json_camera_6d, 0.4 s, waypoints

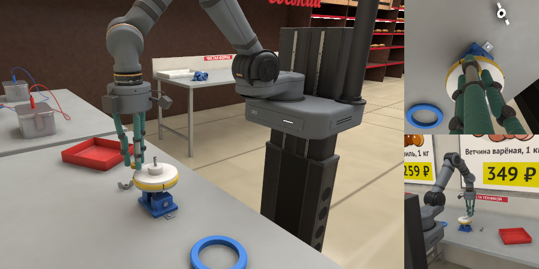R -171 68 727, 0 94 34, -50 -29 81, 26. Base. Camera 444, 1 -94 -34
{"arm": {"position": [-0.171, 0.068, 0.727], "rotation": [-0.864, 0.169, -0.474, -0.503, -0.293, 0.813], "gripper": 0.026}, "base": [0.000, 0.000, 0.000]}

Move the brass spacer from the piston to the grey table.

{"arm": {"position": [-0.230, 0.080, 0.715], "rotation": [-0.800, 0.204, -0.564, -0.599, -0.273, 0.753], "gripper": 0.023}, "base": [0.000, 0.000, 0.000]}
